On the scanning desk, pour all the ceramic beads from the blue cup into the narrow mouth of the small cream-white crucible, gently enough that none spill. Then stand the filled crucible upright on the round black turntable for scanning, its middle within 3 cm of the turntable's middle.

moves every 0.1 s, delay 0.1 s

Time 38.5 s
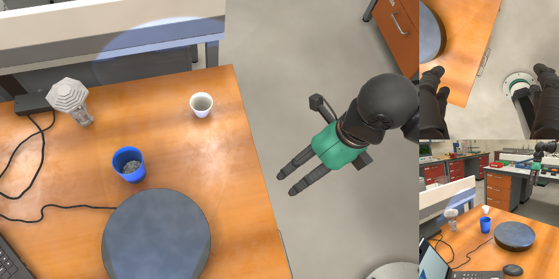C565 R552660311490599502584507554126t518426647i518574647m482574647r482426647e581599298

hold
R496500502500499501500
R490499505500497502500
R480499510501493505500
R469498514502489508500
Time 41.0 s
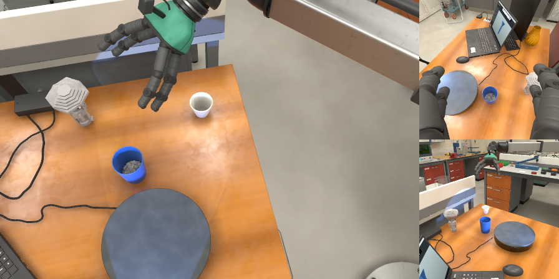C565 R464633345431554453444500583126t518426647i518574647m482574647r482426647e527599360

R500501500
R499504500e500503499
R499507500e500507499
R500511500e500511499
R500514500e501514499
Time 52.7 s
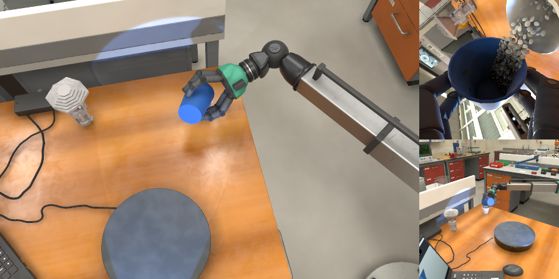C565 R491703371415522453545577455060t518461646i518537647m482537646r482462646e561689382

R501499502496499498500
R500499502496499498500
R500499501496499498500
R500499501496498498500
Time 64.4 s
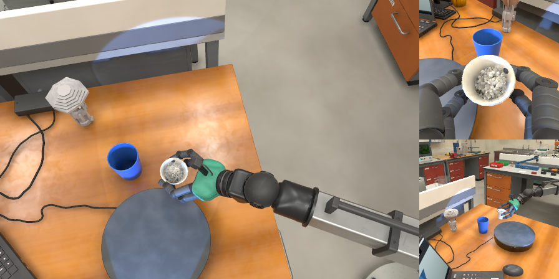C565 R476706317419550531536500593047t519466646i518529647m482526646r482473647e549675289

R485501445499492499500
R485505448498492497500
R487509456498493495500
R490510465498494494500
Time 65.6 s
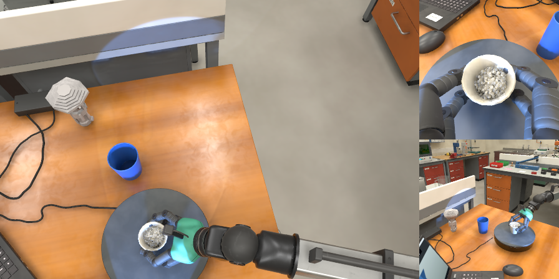C565 R467713285423561516520500598047t519466646i518529647m482526646r482473647e539675270

hold
hold
hold
hold
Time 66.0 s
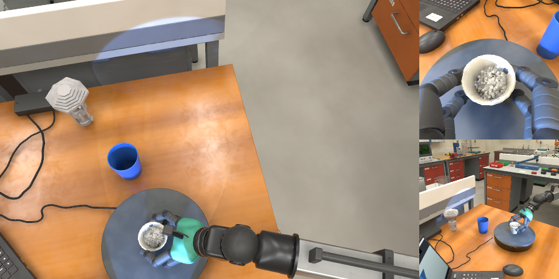C565 R467713285423562516520500598047t519466646i518529647m482526646r482473647e539675270

hold
hold
hold
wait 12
Rt500504499i500490498m500492498r500508498
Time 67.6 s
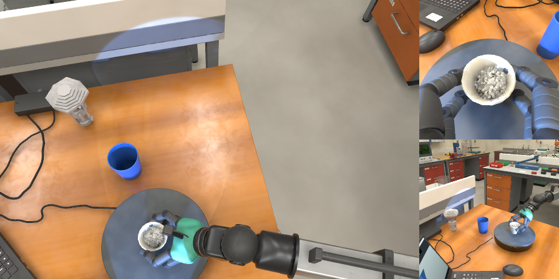C565 R467713285423562516520500598047t519466646i518529647m482526646r482473647e539675270

Rt500488501i500512501m500514501r500486501
R501500500t500477500i500527500m500530500r500471500
R502500500t500478500i500529499m500533500r500468500
R503499500i500520499m500521499r500480499
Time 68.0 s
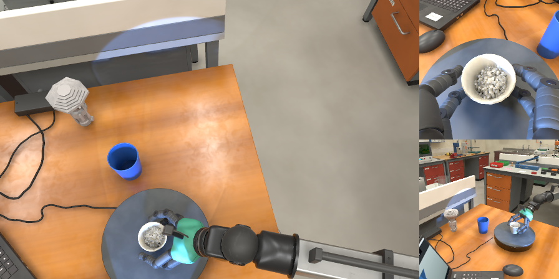C565 R467713285423562516520500598089t519446647i518551648m482550648r482450648e539675270

R507499499501500501500i500508499m500508499
R513499498
R524498495500500502500
R534496493500500503500
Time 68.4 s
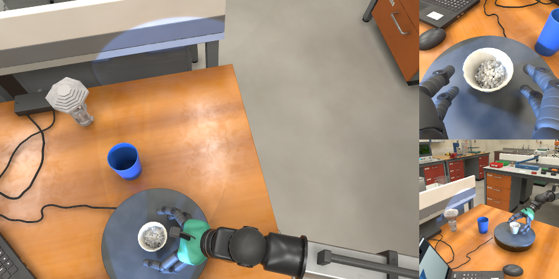C565 R473712284422560516520500598101t519442647i518559647m482558647r482442647e546675269

R545493491501500504500
R550491490501500505500i500499500
R546490491501500506500
R537491493501500505500
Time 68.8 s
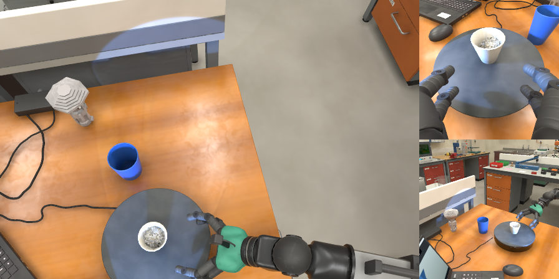C565 R491709280418555517520500598101t519442647i518558647m482558647r482442647e563675265

R526493495501500504500
R516495496
R507498498500500501500
hold
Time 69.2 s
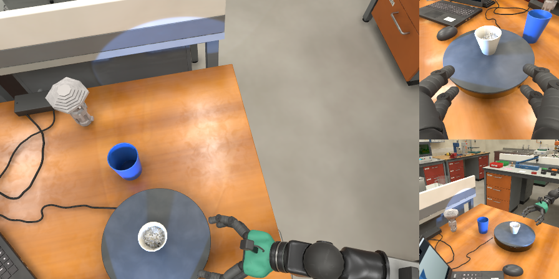C565 R502706278415550517520500598100t519442647i518558647m482558647r482442647e578675262

hold
hold
hold
hold
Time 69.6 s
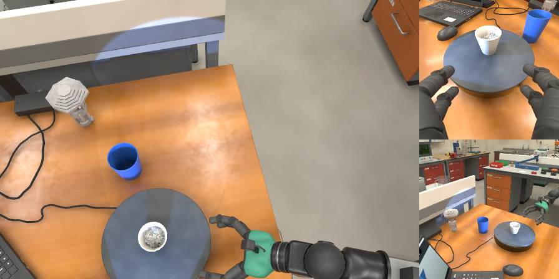C565 R502706278415551517520500598100t519442647i518558647m482558647r482442647e578675262

hold
hold
hold
hold
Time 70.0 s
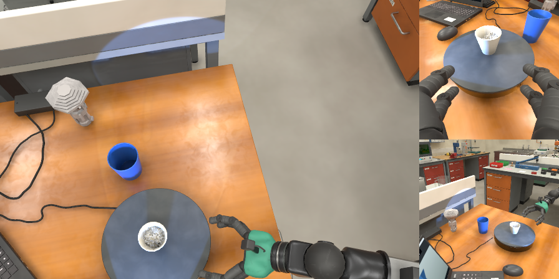C565 R502706278415551517520500598100t519442647i518558647m482558647r482442647e578675262

done
